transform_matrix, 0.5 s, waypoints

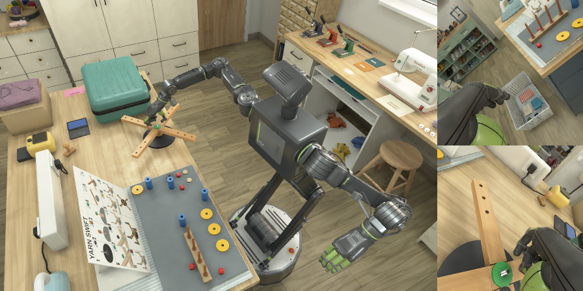R 380 -565 87, 0 2 -100, 99 -11 0, 31, tips 15 15 107, 16 79 107, 6 43 74, -10 40 66, -21 40 59. L 200 473 206, 0 1 -100, -98 17 0, 96, tips 15 12 123, 21 -106 124, 4 -106 125, -13 -107 122, -28 -104 102. Base. Camera 752 596 1150, -38 -58 -72, -83 55 0
right matrix: 0.108 0.994 0.002 0.380 0.994 -0.108 0.018 -0.565 0.019 0.000 -1.000 0.087; gripper: 0.031; thumb: 0.015 0.015 0.107; index: 0.016 0.079 0.107; middle: 0.006 0.043 0.074; ring: -0.010 0.040 0.066; little: -0.021 0.040 0.059
left matrix: -0.174 -0.985 -0.001 0.200 -0.985 0.174 0.007 0.473 -0.006 0.002 -1.000 0.206; gripper: 0.096; thumb: 0.015 0.012 0.123; index: 0.021 -0.106 0.124; middle: 0.004 -0.106 0.125; ring: -0.013 -0.107 0.122; little: -0.028 -0.104 0.102
base: 0.000 0.000 0.000

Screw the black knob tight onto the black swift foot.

right matrix: 0.108 0.994 0.000 0.380 0.994 -0.108 0.027 -0.564 0.027 -0.003 -1.000 0.125; gripper: 0.030; thumb: 0.016 0.015 0.107; index: 0.016 0.079 0.108; ring: -0.010 0.040 0.065; little: -0.021 0.039 0.059
left matrix: -0.174 -0.985 -0.001 0.199 -0.985 0.174 0.007 0.474 -0.007 0.002 -1.000 0.206
